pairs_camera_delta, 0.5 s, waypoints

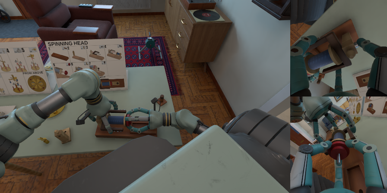R -72 103 619, -100 1 8, 8 20 98, 44, tips 0 -27 145, 25 12 146, -31 19 146. L -176 103 625, 6 63 78, -100 1 7, 109, tips 0 57 147, 58 -31 147, -57 -33 147. Base. Head -32 52. Camera 1429, 0 -61 -79

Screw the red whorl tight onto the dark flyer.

R: position x=+1 y=+0 z=+3 rotation rx=-67.3 ry=+0.8 rz=+5.6 grip=-15 thumb thumb_x=+0 thumb_y=+13 thumb_z=-5 index index_x=-20 index_y=-7 index_z=-8 middle middle_x=+18 middle_y=-13 middle_z=-7 | L: position x=+0 y=-1 z=-1 rotation rx=+0.1 ry=+0.1 rz=-0.4 grip=-15 thumb thumb_x=+0 thumb_y=-5 thumb_z=+0 index index_x=-23 index_y=+3 index_z=+0 middle middle_x=+22 middle_y=+8 middle_z=+1
